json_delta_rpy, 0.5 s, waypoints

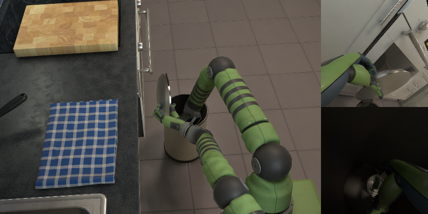R 256 -750 101, -23 29 -93, 73 -58 -37, 105, tips 15 -19 143, 23 101 144, 6 101 144. L 358 -677 436, 9 -96 -26, -99 -7 -10, 43, tips 15 -11 147, 23 -69 143, 6 -69 144. Camera 427 351 1624, -2 -65 -76, -100 7 -2

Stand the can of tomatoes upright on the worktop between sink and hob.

{"right": {"position": {"x": -0.2, "y": -1.0, "z": -19.8}, "rotation": {"roll": -0.4, "pitch": -0.3, "yaw": -0.1}, "thumb": {"thumb_x": -0.1, "thumb_y": 0.4, "thumb_z": 0.6}, "index": {"index_x": 0.1, "index_y": 0.0, "index_z": 0.0}, "middle": {"middle_x": 0.0, "middle_y": -0.2, "middle_z": 0.0}}, "left": {"position": {"x": -0.5, "y": 0.0, "z": -0.1}, "rotation": {"roll": 0.0, "pitch": 0.2, "yaw": -0.7}, "grip": 0.23, "thumb": {"thumb_x": 0.1, "thumb_y": -6.6, "thumb_z": 1.0}, "index": {"index_x": -0.9, "index_y": 8.6, "index_z": -2.1}, "middle": {"middle_x": -0.1, "middle_y": 5.4, "middle_z": -1.3}}}
